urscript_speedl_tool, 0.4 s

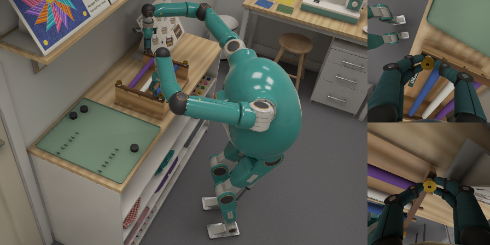R -97 1254 1844, 1 100 -1, -11 1 99, 17, tips 0 -17 145, 12 18 146, -12 16 146. L -10 1254 1462, 0 100 0, -100 0 2, 18, tips 0 18 145, 12 -18 145, -12 -18 147. Base. Camera 1403, 6 70 71, 100 -8 0

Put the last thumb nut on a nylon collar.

speedl(in_tool([0.006, -0.001, 0.000, 0.01, 0.01, 2.07]), a=5) # right
rq_move(251) # right
set_thumb([0.000, 0.000, 0.000]) # right
set_index([0.000, 0.000, 0.000]) # right
set_middle([0.000, 0.000, 0.000]) # right
speedl(in_tool([-0.003, -0.003, 0.000, 0.01, -0.01, 2.07]), a=5) # left
rq_move(248) # left
set_thumb([0.000, 0.000, 0.000]) # left
set_index([0.000, 0.000, 0.000]) # left
set_middle([0.000, 0.000, 0.000]) # left
set_base([0.000, 0.000, 0.000])
